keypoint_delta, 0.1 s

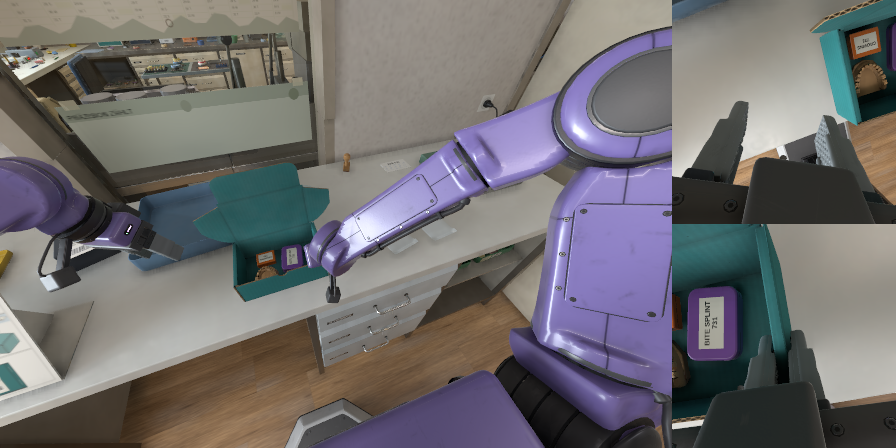R -35 480 350, -18 82 54, 95 0 31, 13. L -352 372 276, 16 94 29, 98 -12 -15, 60. Base. Camera 597, 0 73 69, 100 0 0

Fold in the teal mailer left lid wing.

R503553507512500504487500496 L454565553543479464576486537 B500500500
